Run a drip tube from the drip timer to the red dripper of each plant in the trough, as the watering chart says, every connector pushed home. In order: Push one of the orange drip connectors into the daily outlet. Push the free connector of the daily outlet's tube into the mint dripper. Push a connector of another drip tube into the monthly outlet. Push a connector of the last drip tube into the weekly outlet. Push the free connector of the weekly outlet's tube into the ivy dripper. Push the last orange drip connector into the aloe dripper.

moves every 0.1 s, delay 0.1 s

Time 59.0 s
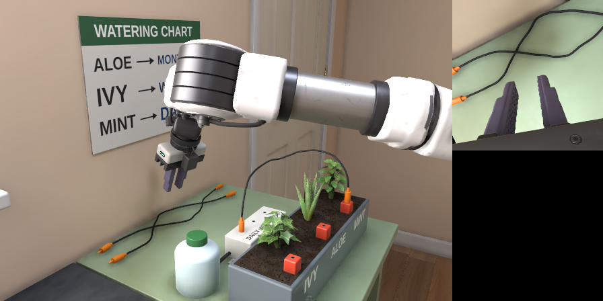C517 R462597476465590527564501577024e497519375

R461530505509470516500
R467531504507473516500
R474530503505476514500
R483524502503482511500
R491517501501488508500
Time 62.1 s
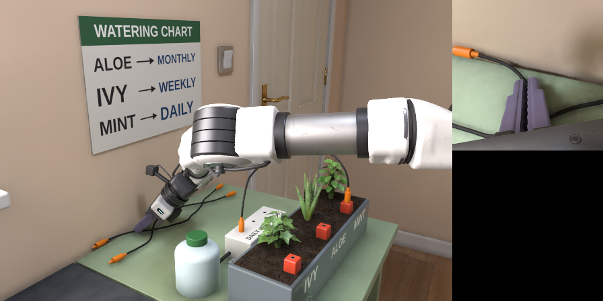C517 R443624477430571509513500599003e500540393

R504475498
R507463497
R509453496500499500500
R511450496500498500500e498466490
R512455494500494500500e500470494
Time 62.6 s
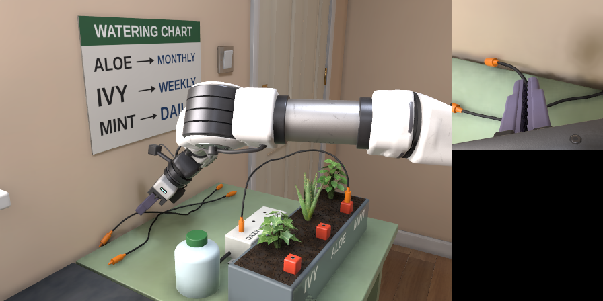C517 R447605476430571509512500599003e498528388

R513464491500489500500e502477500
R515477488499483500500
R517487486499477500500
R519494483499472500500
R520499482500470500500
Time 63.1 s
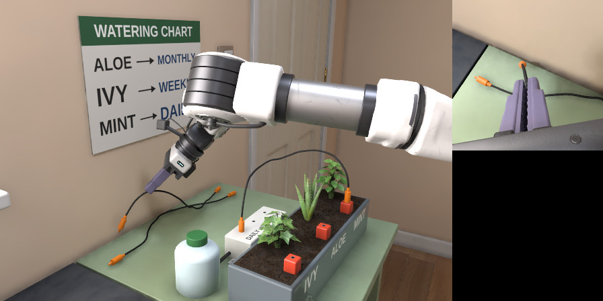C517 R455593469431571486480500598003e499522392

R521500482500470500500
R522500483499470500500
R521503484499471500500e507507520
R521508487499474500500e508503520
R519516491499480500500e507507517
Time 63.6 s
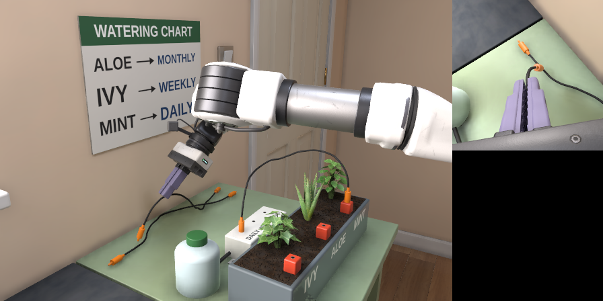C517 R466595461446571454435500576003e502525402

R517525496500487500500e505516515
R514535500500493500500e504523512
R513541504e506524513
R510535504e505521510
R505518503
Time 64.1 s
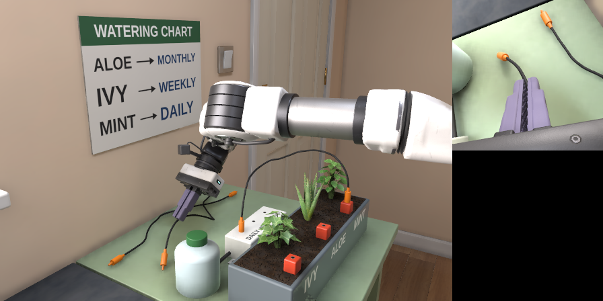C517 R473611461452570447426500567003e505535408

hold
hold
hold
hold
hold
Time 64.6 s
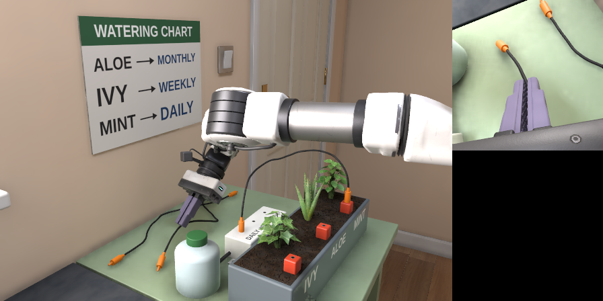C517 R473612462452571448426500567003e505536408

hold
hold
hold
hold
hold
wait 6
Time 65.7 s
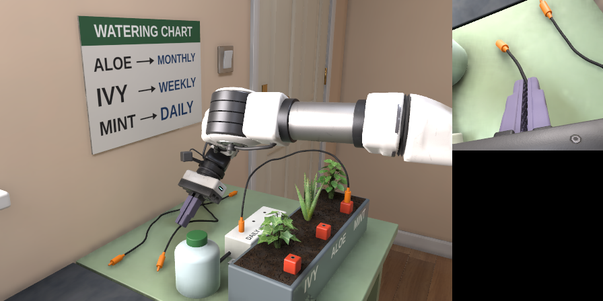C517 R473612461452571448426500567003e505536408

hold
hold
hold
R502505501
R504511502
R506517503
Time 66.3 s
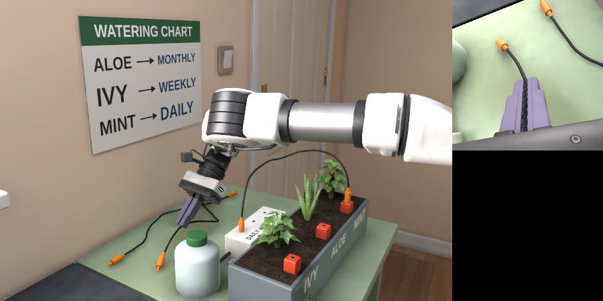C517 R474614462452571448426500567003e506537409

R506519503
R504517502
R502513501
R501508500
R500506500
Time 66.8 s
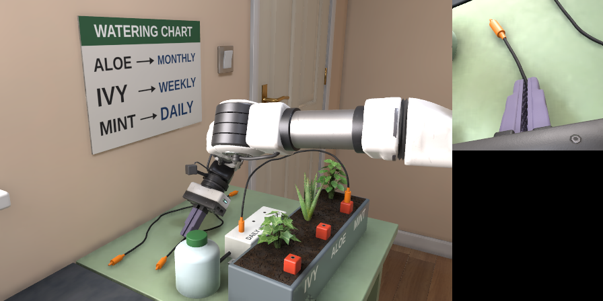C517 R476622463452571448426500567003e507542411

hold
R500501500
hold
hold
R500500500500500500525
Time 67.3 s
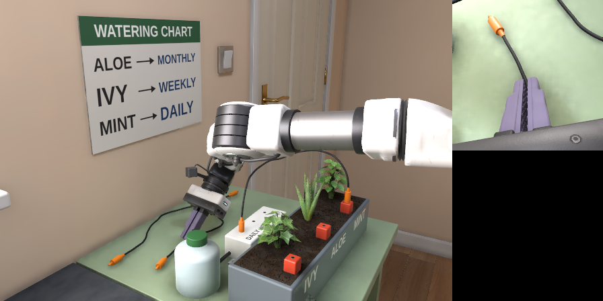C517 R476623463452571448426500567003e508542411

hold
hold
hold
hold
hold
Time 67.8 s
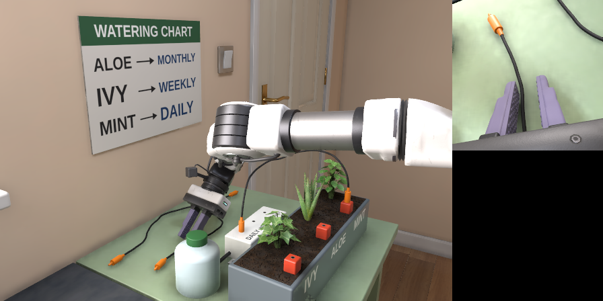C517 R476623463452571448426500567028e508542411

R500499500
R499496499500499500500
R498490496500498500503
R495483488500496500500
R490478479500494500506
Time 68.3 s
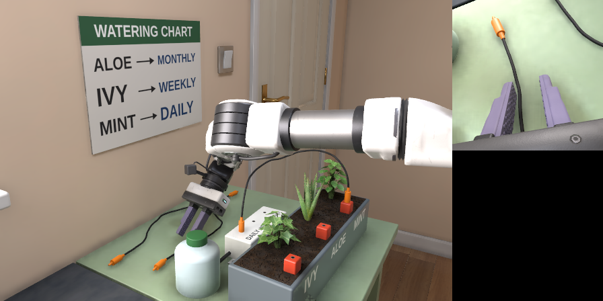C517 R475619461454571447424500565031e506540409

R484478468500490500500
R481483460500488500500
R481493460500487500500
R484503465499489499500
R489509476499492499500
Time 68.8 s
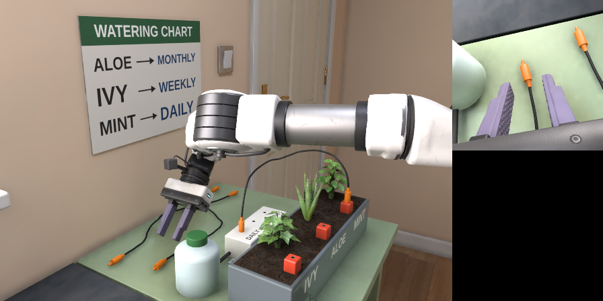C517 R466613443465571439413500550034e500536396

R493509486500495500500
R498505495
hold
R500500500
hold
R499501500
R499506499
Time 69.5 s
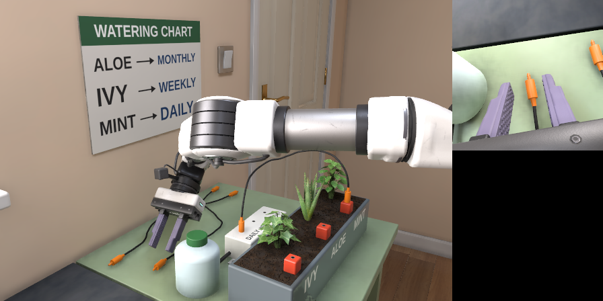C517 R465615439468571437411500546034e500537394

R498513497499500500500
R498516496
R498516497
R499512499
R500508500
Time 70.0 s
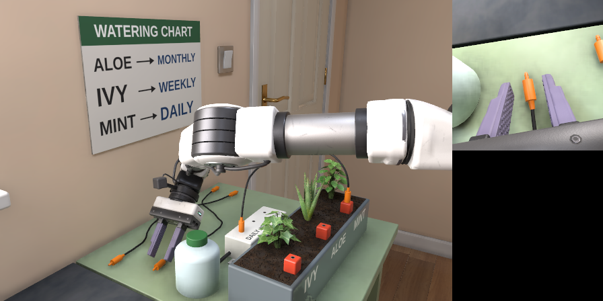C517 R464622438468570437411500546034e500541395

R501505500
R500504500
R500503500
hold
hold
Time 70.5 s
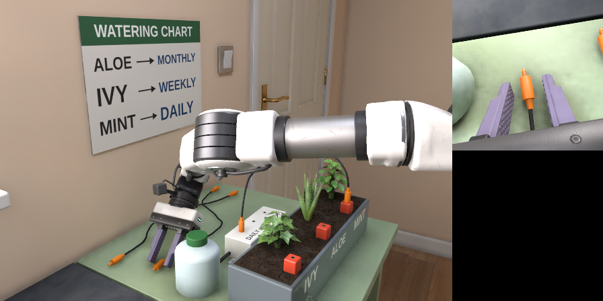C517 R464624438468570437411500546034e500542395

R500500500500500500466
hold
hold
hold
hold
hold
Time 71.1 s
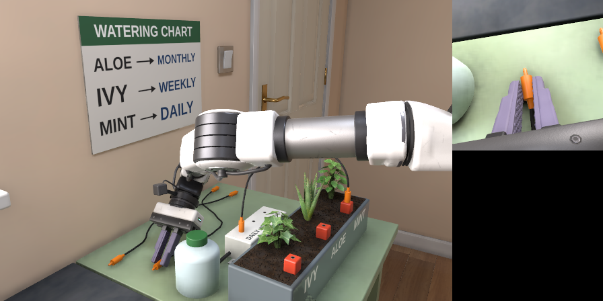C517 R464624438468570437411500546012e500542395

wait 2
R501497501501501500500
R503492503502502499500
R506487507506506496500
R511483511509511494500
R517481516513517491500
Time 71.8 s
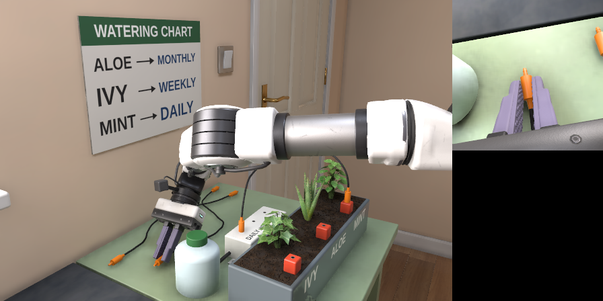C517 R465620440466575443414500551012e498538390

R523481521515521487500
R527483524516522484500
R530484526516523483500
R533486526515524482500
R534487526513524480500
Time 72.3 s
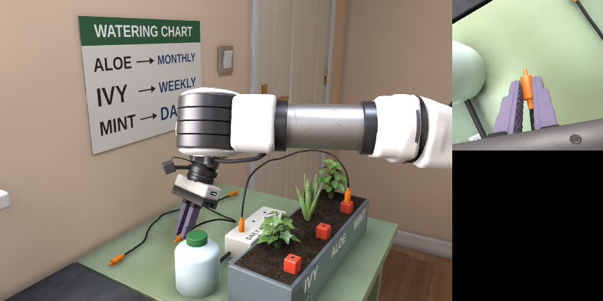C517 R479611451472593478440501580012e496531376

R535488525511524479500
R535488525510524478500
R536489524508524477500
R536489523506524477500
R536490522503524477500
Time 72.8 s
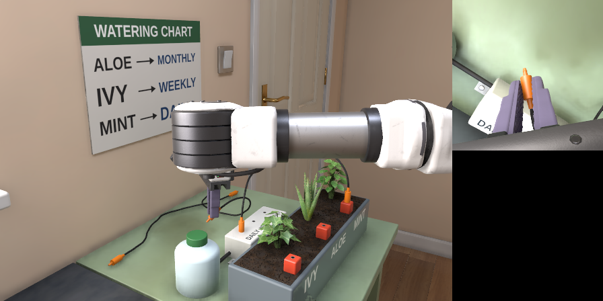C517 R497605464505600500479501598012e496537374

R536490520501524477500
R535491519499524476500
R533492518498524476500
R531494515496524477500
R529496513494523478500
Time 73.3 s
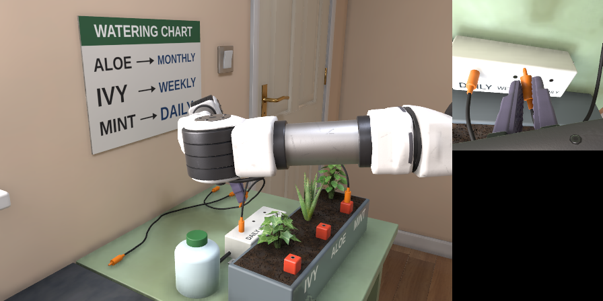C517 R514600474544589489522501597012e500544392

R525500510493521481500e519505549
R519502508493518484500e520498545
R512503505495513489500e516495534
R507503502496509493500e513499523
Re506499511
